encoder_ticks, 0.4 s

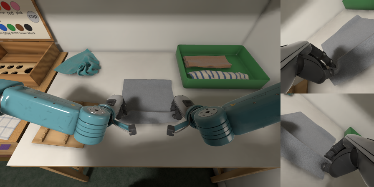R joints 101 40 -125 137 18 -78 120, 428 -130 59, 13 10 -99, 99 -1 13, 0, tips 14 43 122, 19 56 125, 4 55 124. L joints 87 32 -109 132 20 -87 112, 430 72 59, 13 -11 -99, -99 0 -13, 0, tips 15 -42 123, 26 -52 125, 4 -53 124. Torso joints 252. Base. Head 0 52. Camera 166 0 520, 62 0 -78, 0 -100 0
3198,2499,623,3608,2253,1162,3408,0,14,43,122,19,56,125,4,55,124,3042,2412,809,3550,2276,1056,3318,0,15,-42,123,26,-52,125,4,-53,124,252,0,0,2048,2048,2635

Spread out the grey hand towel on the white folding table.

3154,2498,620,3601,2239,1163,3410,0,18,63,113,20,40,118,5,50,121,3015,2408,789,3545,2266,1064,3333,0,18,-63,113,20,-38,117,4,-48,121,252,0,0,2048,2048,2636
